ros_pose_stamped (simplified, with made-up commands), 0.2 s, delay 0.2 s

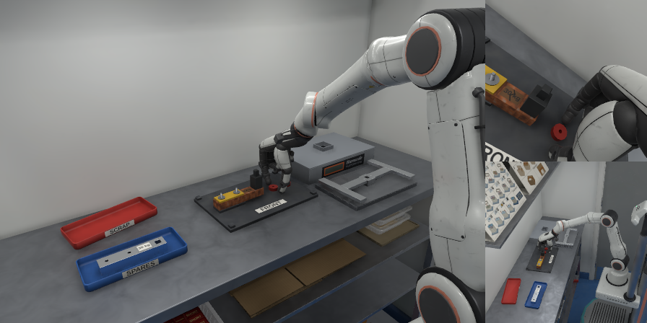R 685 -38 35, 3 1 -100, 99 15 3, 25, tips 21 34 177, 21 96 178, 9 63 101, -14 58 90, -31 56 80. Base. Camera -151 450 531, 83 -38 -40, -43 -90 -3
pose: {position: {x: 0.6847, y: -0.0381, z: 0.0354}, orientation: {x: 0.650, y: 0.760, z: 0.014, w: 0.009}}
gripper: {position: 0.0246}
thumb: {thumb_x: 0.0212, thumb_y: 0.0339, thumb_z: 0.1766}
index: {index_x: 0.0212, index_y: 0.0963, index_z: 0.1779}
middle: {middle_x: 0.0092, middle_y: 0.0632, middle_z: 0.1006}
ring: {ring_x: -0.0144, ring_y: 0.0582, ring_z: 0.0903}
little: {little_x: -0.0307, little_y: 0.0563, little_z: 0.0802}
base: {forward: 0.0000, left: 0.0000, turn_left: 0.000}

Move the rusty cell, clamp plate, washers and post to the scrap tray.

pose: {position: {x: 0.6842, y: -0.0373, z: 0.0607}, orientation: {x: 0.650, y: 0.760, z: 0.015, w: 0.009}}
gripper: {position: 0.0221}
thumb: {thumb_x: 0.0212, thumb_y: 0.0360, thumb_z: 0.1768}
index: {index_x: 0.0210, index_y: 0.0953, index_z: 0.1778}
middle: {middle_x: 0.0091, middle_y: 0.0632, middle_z: 0.1038}
ring: {ring_x: -0.0144, ring_y: 0.0570, ring_z: 0.0933}
little: {little_x: -0.0300, little_y: 0.0560, little_z: 0.0833}
base: {forward: -0.0002, left: 0.0000, turn_left: 0.000}
